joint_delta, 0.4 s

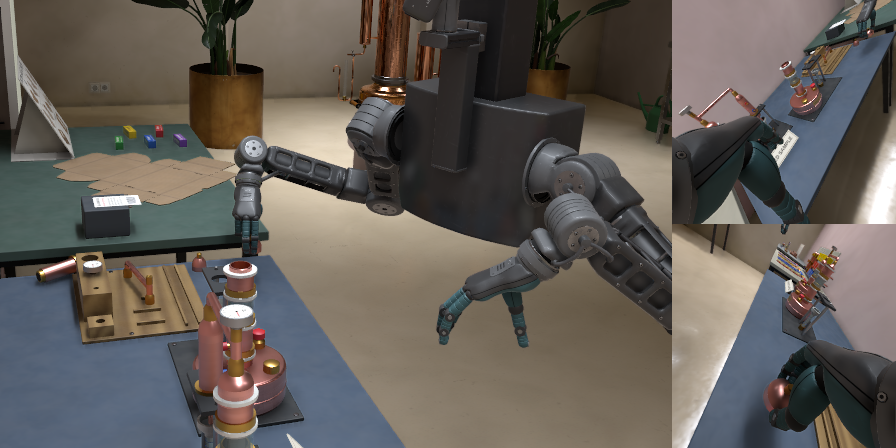R joints -45 17 68 122 87 -100 -73, 151 -518 89, 0 0 -100, 72 70 0, 39, tips 15 19 124, 24 74 125, 6 73 125, -10 43 56. L joints 4 57 16 131 89 -91 -18, 390 300 257, 0 0 -100, -58 82 0, 96, tips 15 12 123, 21 -106 124, 4 -106 125, -13 -107 122. Torso joints 272. Base. Camera 1390 920 851, -68 -64 -35, -70 72 5

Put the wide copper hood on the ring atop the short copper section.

R562583432587493518690486t501518496i499490498m500492497r500500500 B500500500
